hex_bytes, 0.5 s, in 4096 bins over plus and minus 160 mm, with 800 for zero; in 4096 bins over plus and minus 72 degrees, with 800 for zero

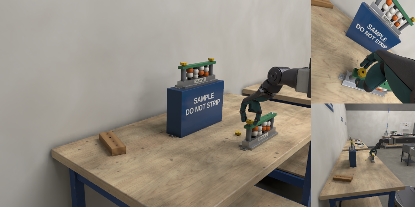R 388 404 1182, 1 100 0, -53 1 85, 38, tips 15 21 122, 23 74 123, 6 74 123, -8 32 78, -18 32 71. Base. Camera 526, 0 27 96, 100 0 0

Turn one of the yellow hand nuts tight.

7E57EC8028067EE19F9A28018248018007F38008007EC806800800800800800800800800800
